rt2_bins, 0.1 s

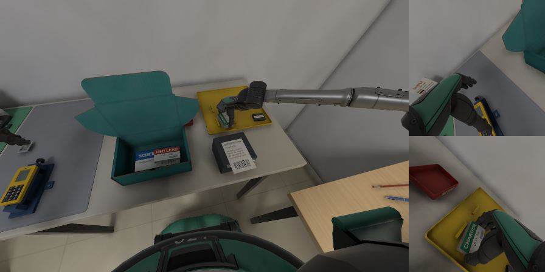R 537 -183 26, 0 0 -100, 98 21 0, 72, tips 15 0 124, 21 86 125, 4 86 126, -13 85 121, -28 87 109. L 358 442 151, 0 0 -100, -100 0 0, 96, tips 15 12 123, 21 -106 124, 4 -106 125, -13 -107 122, -28 -104 102. Base. Head -9 47. Camera 136 -13 474, 57 -11 -81, -16 -99 2

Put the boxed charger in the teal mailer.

0 128 128 128 128 128 128 107 128 132 128 128 126 128 128 128 128 128 128 128 128 128 128 128 128 128 128 128 128 0 128 128 128 128 128 128 128 128 128 128 128 128 128 128 128 128 128 128 128 128
